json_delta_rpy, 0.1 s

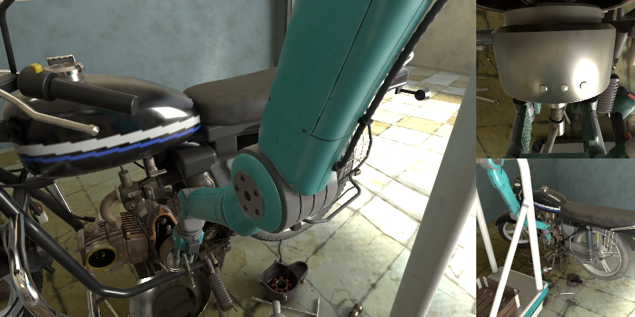R 820 -45 377, 26 14 -96, -23 -95 -20, 29. Camera 257 211 1039, 65 -57 -49, -68 -73 -5

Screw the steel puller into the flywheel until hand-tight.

{"arm": {"position": {"x": 0.6, "y": -0.1, "z": 0.0}, "rotation": {"roll": 6.7, "pitch": -1.6, "yaw": -0.2}, "grip": 0.01}}
